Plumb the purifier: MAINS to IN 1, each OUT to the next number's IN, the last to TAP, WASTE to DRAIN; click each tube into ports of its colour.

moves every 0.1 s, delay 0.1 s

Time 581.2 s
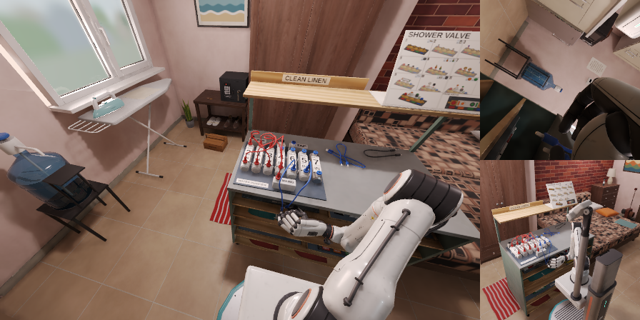C544 R558691357452509587412495452011t525543654i525590657m509562605r486557593l470556585e604581304 E514543

R500498497495500493500
R499498497495500493500
R498498498496500493500
R497500502
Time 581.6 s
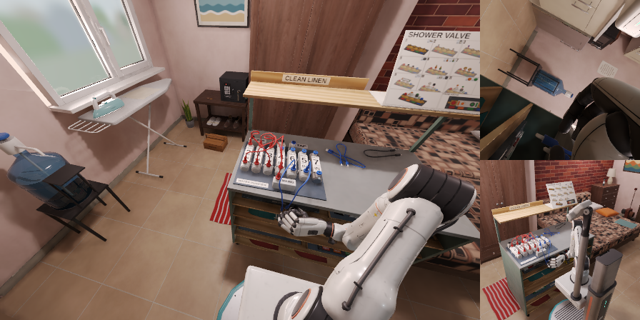C544 R558692356454520586412502453011t525543654i525590657m509562605r486557593l470556585e599571301 E514543

R494502507499500499500
R493503510
R494502509
R496501507
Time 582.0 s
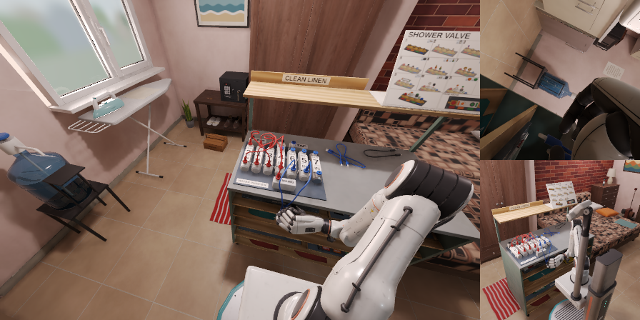C544 R556693359454523586412503453011t525543654i525590657m509562605r486557593l470556585e597572303 E514543

R497501505
hold
R499500500
hold
